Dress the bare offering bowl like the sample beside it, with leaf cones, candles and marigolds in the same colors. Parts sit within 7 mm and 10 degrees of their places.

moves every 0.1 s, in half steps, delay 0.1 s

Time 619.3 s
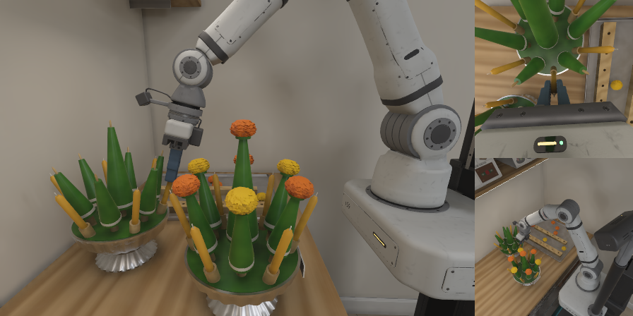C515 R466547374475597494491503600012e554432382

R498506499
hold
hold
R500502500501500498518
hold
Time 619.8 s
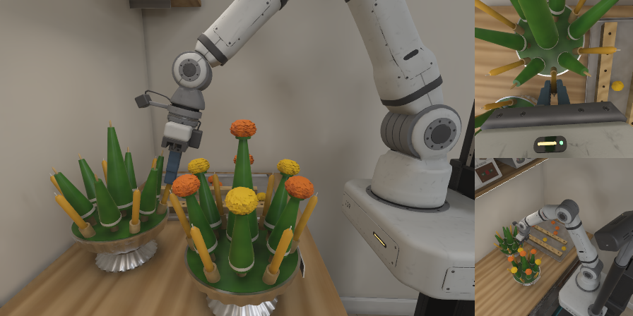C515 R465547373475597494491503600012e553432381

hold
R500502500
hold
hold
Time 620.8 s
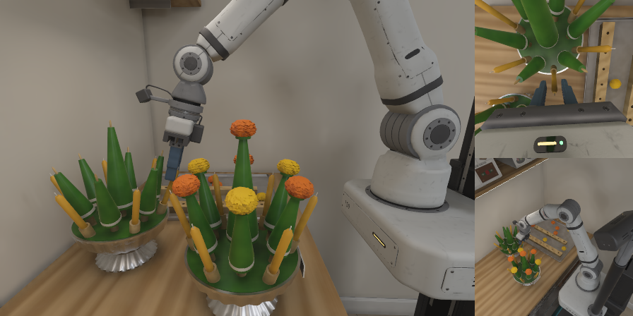C515 R467543374475597495491503600030e556430382

R519458567503520503500
R502494595505528504500
R490522608505532506500
R486530607506534506500
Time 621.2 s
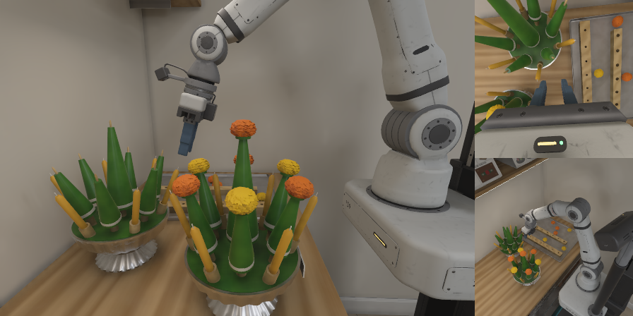C515 R471534387472596500504501600030e565426385

R487534605506534506500
R484534606506534508500
R484536606506534508500
R484534606506532506500
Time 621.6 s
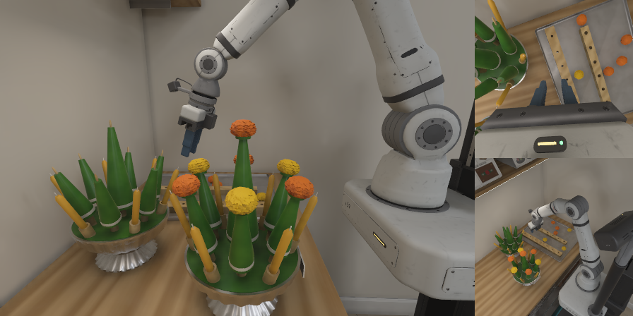C515 R468541410469594511529499596030e560429392

R484534606506532506500
R486536607506534508500
R486536607506534508500
R487534605506532506500
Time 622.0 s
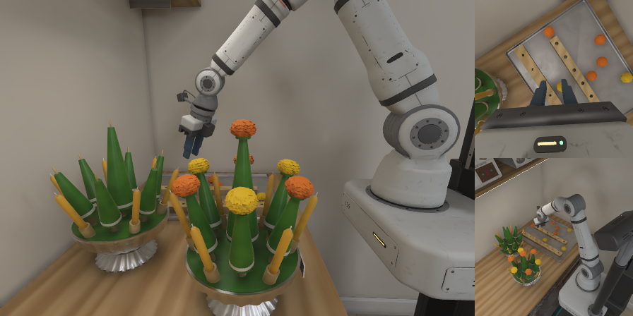C515 R465549433468592522551497586030e552434400

R487534605506532506500
R486534607506534508500
R484534606506534508500
R484534606506534506500
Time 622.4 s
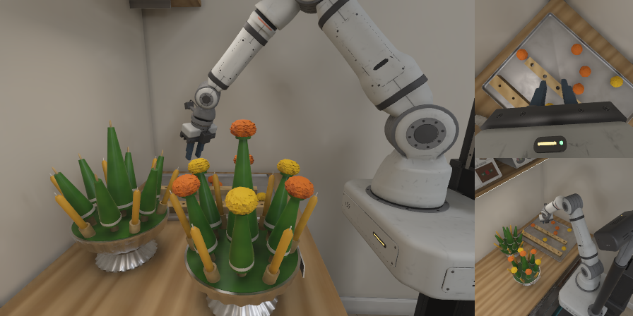C515 R462556455471590532571498571030e544442409

R487536605506532506500
R487540603506532506500
R488550593506528506500
R489558576506524506500
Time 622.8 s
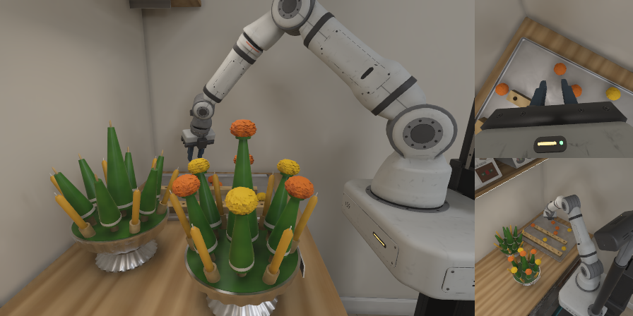C515 R459564478476587542586499552030e537453420

R495554544505514504500
R499544518501506503500
R499524504
hold
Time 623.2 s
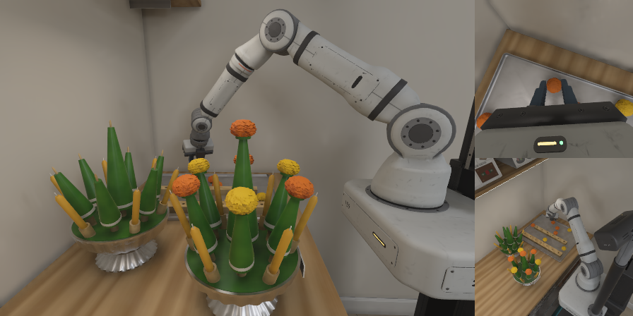C515 R458575488479586547591500541030e531463426

R499500497
hold
hold
hold
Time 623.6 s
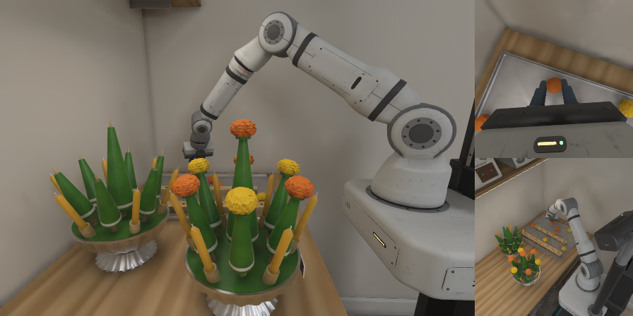C515 R458576488479586547591500541030e531463426

R500500500500500500517
hold
hold
hold
hold
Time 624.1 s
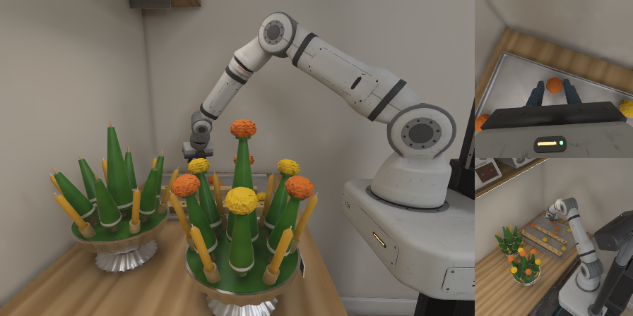C515 R458576488479586547591500541044e531463426

hold
R500506500
R499520497
R499534496
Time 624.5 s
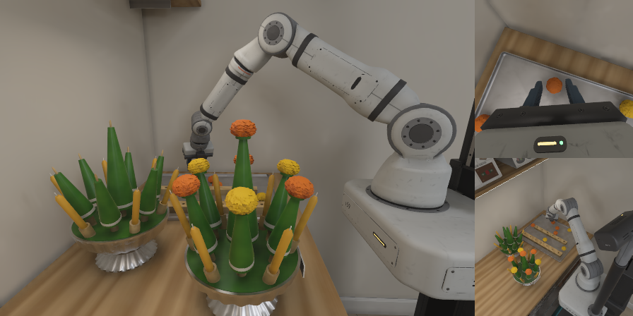C515 R458577488479586547591500541047e530464426

R499540496
R501534498
R500526500
R500516500
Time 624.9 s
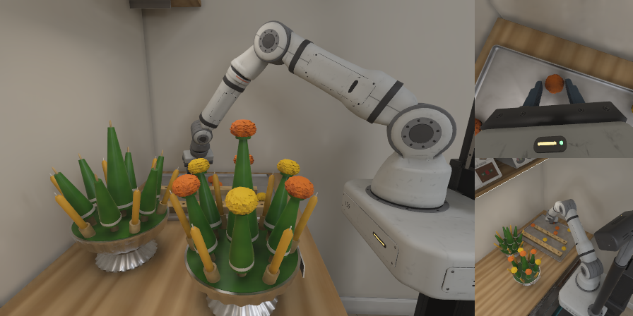C515 R458585487479586547591500541047e528468427

R500508500
hold
hold
hold
R502498501500500500488
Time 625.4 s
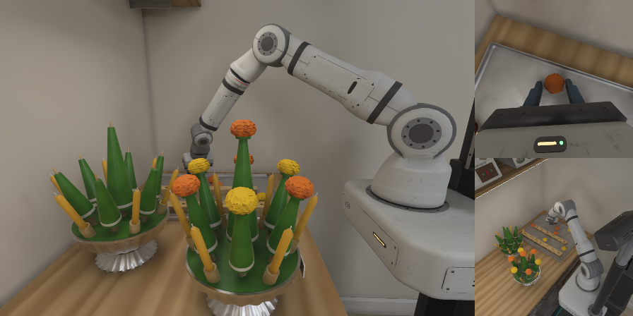C515 R457587488479586547591500541047e527470428

hold
hold
R500500500
R499486497
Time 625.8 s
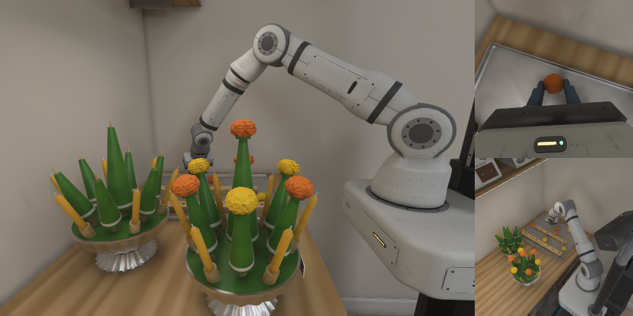C515 R458586488479586547591500541038e527470428

R499462496
R491440481499494497500
R481428454497486497500
R471428432495480496500
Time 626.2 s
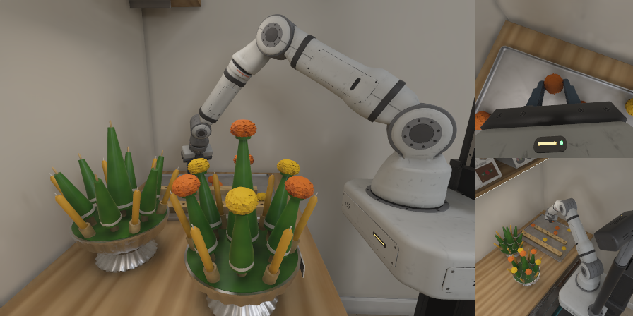C515 R456577485478586546590500544038e529465426

R465434418494476494500
R461442410494474494500
R459448408494472494500
R460452406492472493500
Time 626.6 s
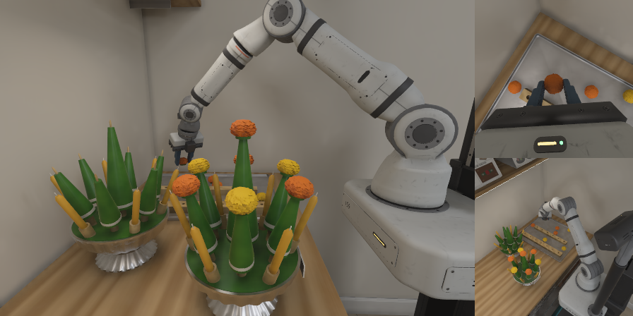C515 R448564467474589538580498559038e532456416

R460452406491472495500
R460450406491472495500
R460450406492472493500
R460450406494472494500
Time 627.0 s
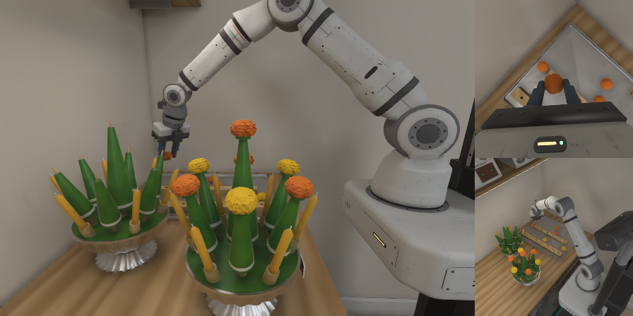C515 R440553446471592527566499575038e533451408

R462450407493472496500
R462450407491472495500
R462450407492472493500
R459452408494472494500
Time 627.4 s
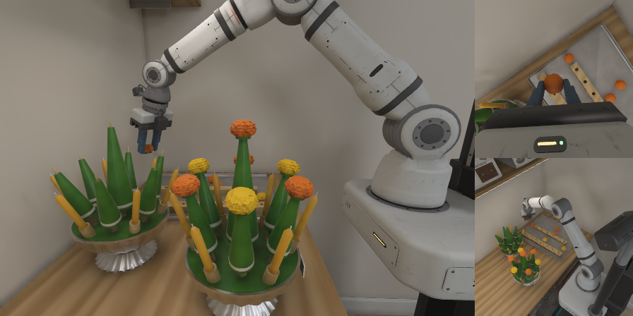C515 R432542426471594516549501587038e533449400

R462452407494472494500
R462450407491472495500
R462450407491472495500
R462450407493472496500
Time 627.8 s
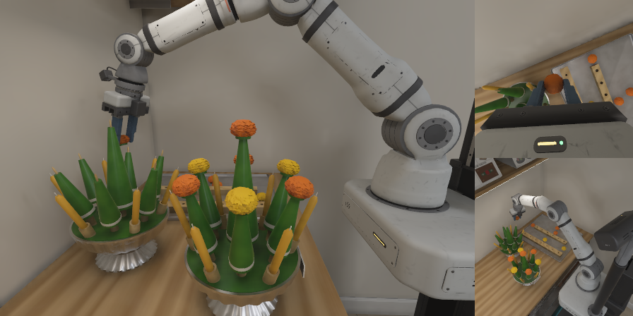C515 R423532406473596505530504595038e530451394

R464452407494472494500
R464460407492472493500
R464476407491472495500
R472500427495478496500
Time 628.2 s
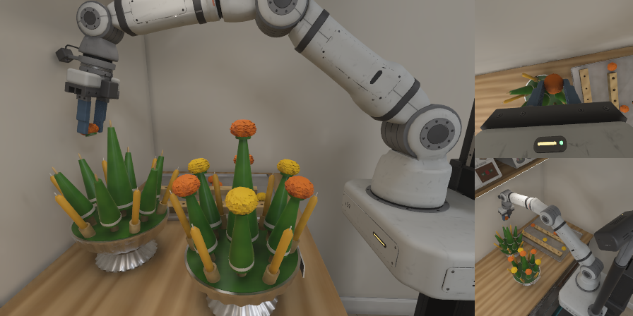C515 R416522385477597495510508599038e523458387

R487524460
R498528487498498499500
R503516499
hold
